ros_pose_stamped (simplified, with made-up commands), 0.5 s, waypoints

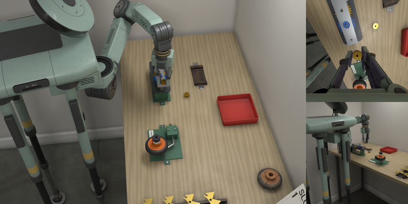R 481 -76 163, 1 -1 -100, 88 -48 1, 24. Base. Camera 122 -1267 1337, 17 67 -72, 96 -29 -4
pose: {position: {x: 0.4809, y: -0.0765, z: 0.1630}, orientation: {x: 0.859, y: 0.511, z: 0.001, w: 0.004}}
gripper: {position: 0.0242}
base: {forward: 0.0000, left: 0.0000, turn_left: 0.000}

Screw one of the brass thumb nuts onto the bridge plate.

pose: {position: {x: 0.4804, y: -0.0392, z: 0.1472}, orientation: {x: 0.822, y: 0.569, z: -0.001, w: 0.001}}
gripper: {position: 0.0144}
base: {forward: -0.0002, left: -0.0008, turn_left: 0.000}
